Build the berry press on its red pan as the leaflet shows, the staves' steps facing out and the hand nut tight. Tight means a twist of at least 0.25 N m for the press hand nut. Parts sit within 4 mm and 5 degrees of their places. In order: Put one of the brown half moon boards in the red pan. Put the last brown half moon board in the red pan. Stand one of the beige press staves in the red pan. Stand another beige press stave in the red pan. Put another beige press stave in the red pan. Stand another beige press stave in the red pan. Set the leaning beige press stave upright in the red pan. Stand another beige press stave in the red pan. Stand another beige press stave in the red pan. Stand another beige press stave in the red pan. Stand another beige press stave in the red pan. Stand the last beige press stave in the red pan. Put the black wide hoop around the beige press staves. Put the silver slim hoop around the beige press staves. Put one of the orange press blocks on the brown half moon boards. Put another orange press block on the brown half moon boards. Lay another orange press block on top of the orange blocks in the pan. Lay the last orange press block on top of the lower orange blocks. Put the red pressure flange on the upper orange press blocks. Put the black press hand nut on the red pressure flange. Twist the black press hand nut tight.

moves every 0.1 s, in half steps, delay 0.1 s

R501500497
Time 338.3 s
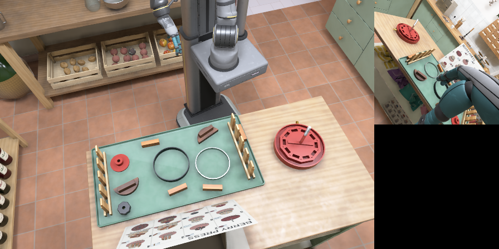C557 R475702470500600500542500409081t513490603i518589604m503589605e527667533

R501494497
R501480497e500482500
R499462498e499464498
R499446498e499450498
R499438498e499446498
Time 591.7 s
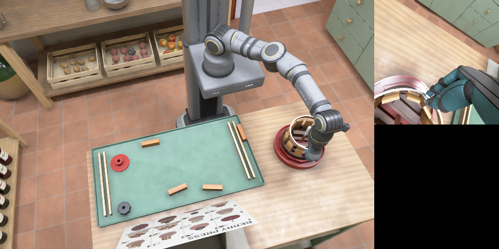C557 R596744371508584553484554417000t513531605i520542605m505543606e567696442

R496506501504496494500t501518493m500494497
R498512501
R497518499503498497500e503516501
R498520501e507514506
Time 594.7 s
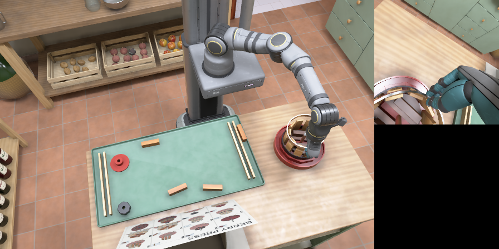C557 R596745373508588547487547413000t512532605i520542605m507544606e573694451

R499498496499506509500
R499498496499508509500
R496498495500508511500
R497498497499508509500
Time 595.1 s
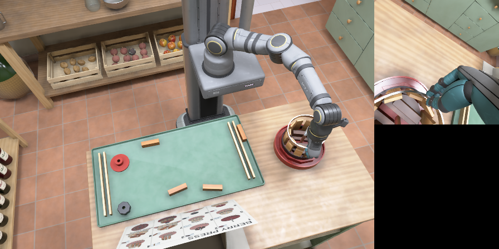C557 R596745373506589546483546413000t512532605i521542605m507544606e573695450

R497498497500508511500
R497498497499508509500
R499506496501506508500t503518493
R499512498
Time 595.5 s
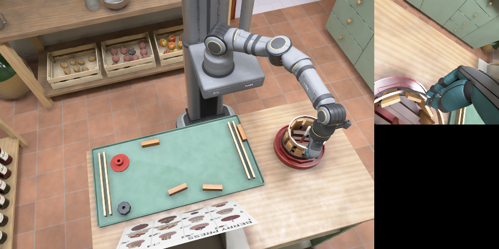C557 R596745372503589545476544414000t512532605i521542605m507544606e573696448

R499516503
R498514505
R498508507
hold
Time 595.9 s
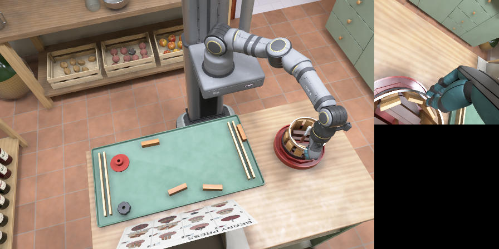C557 R596747372502589545474544414000t513532605i521542605m507544606e573698448

hold
hold
hold
R497498499499500498500
R497498499499498496500
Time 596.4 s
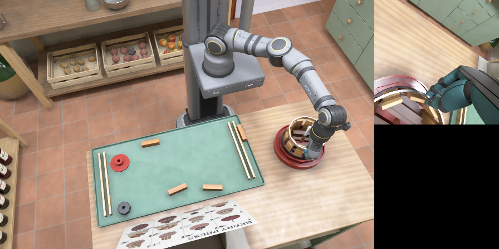C557 R596748373502589545474544414000t513532605i521542605m507544606e573698449

hold
R496500501499498496500
R498500501497498497500
R498500501495498498500
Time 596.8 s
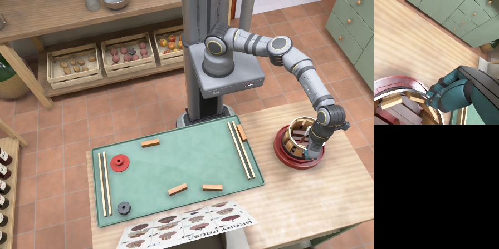C557 R596748373503590544475544413000t513532605i521542605m507544606e574697450

R498498501495498498500
R498498501493500498500
R499500503494500500500
R499500503494500500500
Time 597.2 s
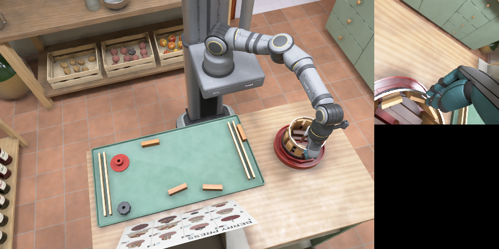C557 R596748373503591542476541412000t513532605i521542605m507544606e575696452

R497504503494500500500
R499508503494500500500
R499514503494500500500
R498516501
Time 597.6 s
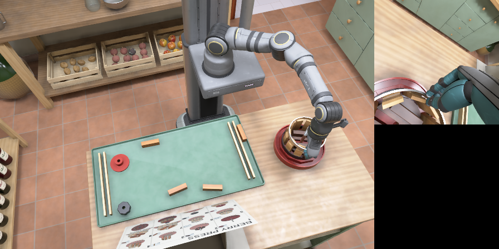C557 R596749373503592538476538410000t513532605i521542606m507543606e577696455

R498512501e507512506
hold
hold
hold
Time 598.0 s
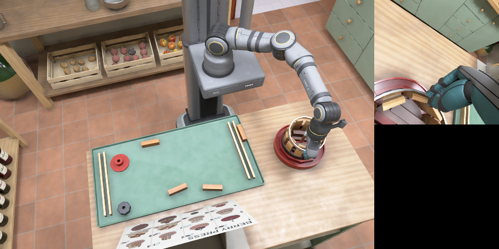C557 R597751374503593536476536410000t513533605i521542606m507543606e578698457

hold
R497490499
R497482499
R497474499
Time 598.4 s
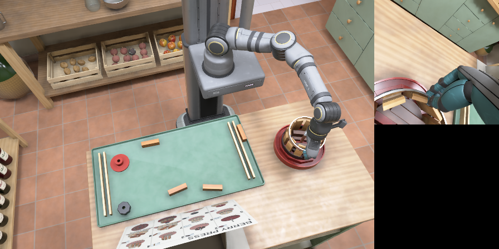C557 R597751373503593536476536410000t513533605i521542606m507543606e578698457

R498472501
R498478501
hold
hold
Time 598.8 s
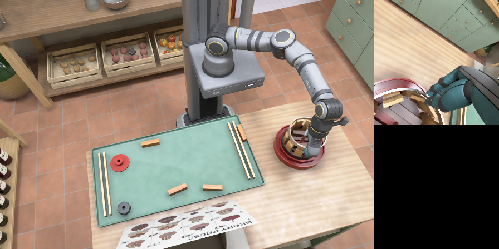C557 R597747374503593536476536410000t513532605i521542606m507544606e577696456

hold
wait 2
R497498499501500502500
R497496499501500504500
R497496499502500506500
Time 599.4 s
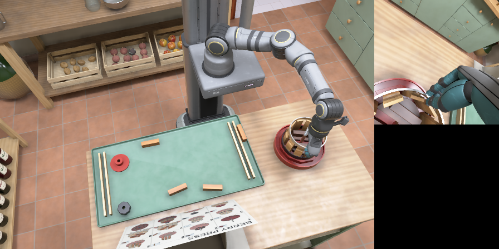C557 R597747374502593536476535410000t513532605i521542606m507544606e577696456

R498496501502502506500
R498496501500502506500
R498496501500502506500
hold
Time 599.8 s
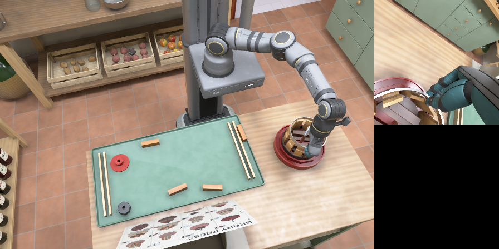C557 R596746374499593536474535410000t513532605i521542606m507544606e577697456

R500498500501500504500i498495498m498491495
R499498498503498501500
R499498498503496501500
R497498499503494501500
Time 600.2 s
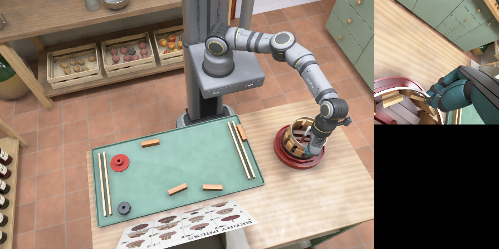C557 R597746374497593537474535410000t514532605i520543606m507544606e577697455

hold
R498498501502494499500
R497500499
R497500499502494499500
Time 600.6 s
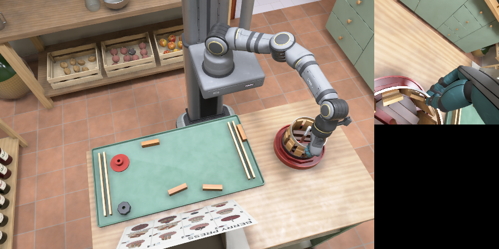C557 R597746374495593537476535410000t514532605i520543606m507544606e577697454

R497500499500494500500
hold
hold
hold
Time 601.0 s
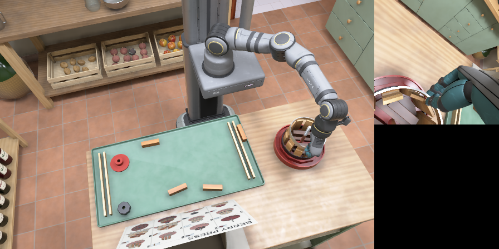C557 R597746373494593537479535409000t514532605i520543606m507544606e577697455

R498494501
R498490501
R498486501
R497486499
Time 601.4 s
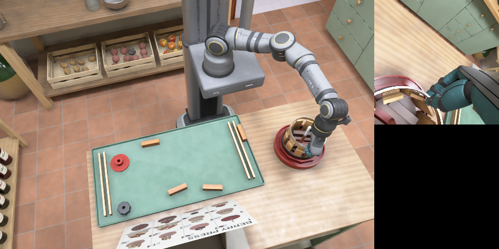C557 R597746374494593537479535409000t514532605i520543606m507544606e577697455

R497488499
hold
hold
hold
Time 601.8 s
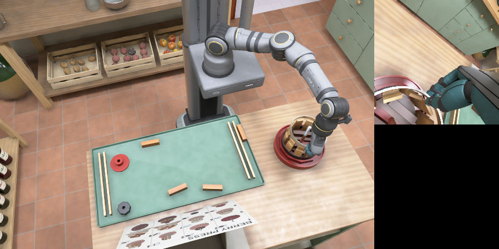C557 R597744374494593537479535409000t514532605i520543606m507544606e576696455

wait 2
R497498499502498499500
R497498499502496499500
R498500501502494499500
R498500501502494499500
R498500501502494499500
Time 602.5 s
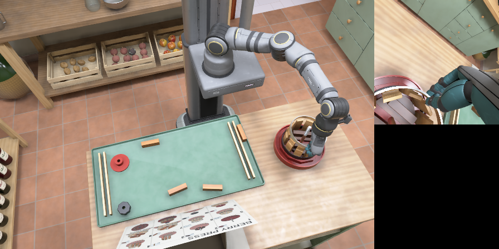C557 R597744373494593537480536409000t514532605i520543606m507544606e576696454

R499498498502494499500
hold
R500500500502494499500
R498502501
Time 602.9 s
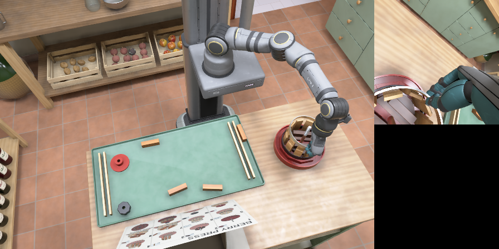C557 R597744373493592538484536408000t514532605i520543606m507544606e576696454

R498502501500494500500t501518493i499496499
R497506499
R497508499
R497510499501500497500
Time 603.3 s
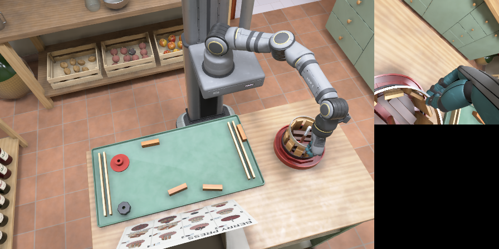C557 R597745374492592538486536408000t514532605i521543606m507544606e576696455

R498508501
R496504501500502496500
R496502501500502494500
R496500500500502494500
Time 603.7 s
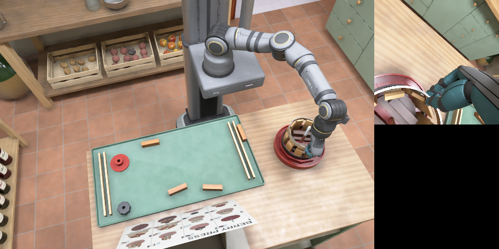C557 R597747374493592538486536408000t514532605i521543606m507544606e577696455

R496500500500502494500
R496500500500502494500
R496500500500502494500
R496500501500502494500
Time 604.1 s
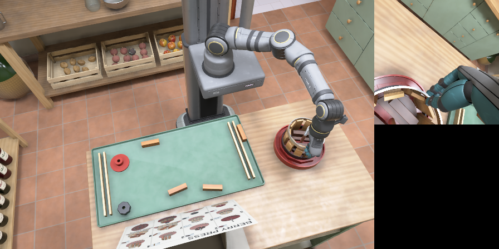C557 R597747374496593537487536408000t514532605i521543606m507544606e577695456

R496500500500502494500
R497500499500502494500
R497500499500502494500
R496502500500502494500
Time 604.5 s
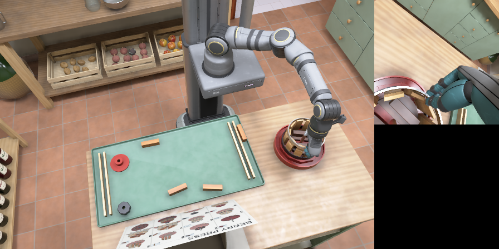C557 R596747374500593537487536408000t514532605i521543606m507544606e577694457

hold
R496502500499502496500
Re504506505
hold
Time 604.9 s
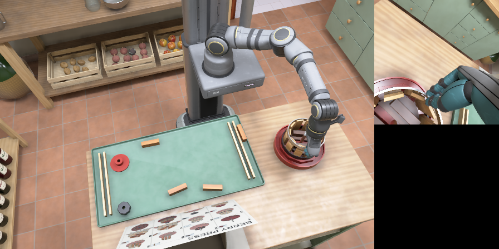C557 R596747374503593536487536408000t514532605i521543606m507544606e577693457

hold
hold
hold
R497508499
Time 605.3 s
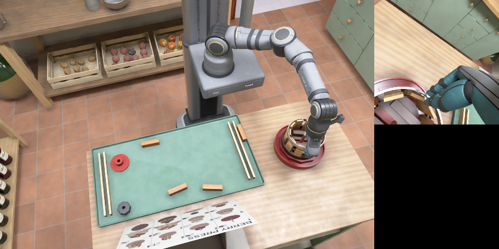C557 R596747374504593536487536408000t514532605i521543606m507544606e578694458

R497512499
R498518501
R498516501
R498514501
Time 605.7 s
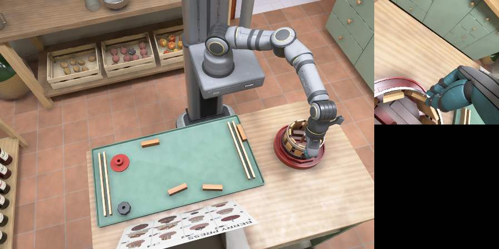C557 R596749374503593536487536408000t514532605i521543606m507544606e578695458

R497512499
R497508499
R497504499
hold
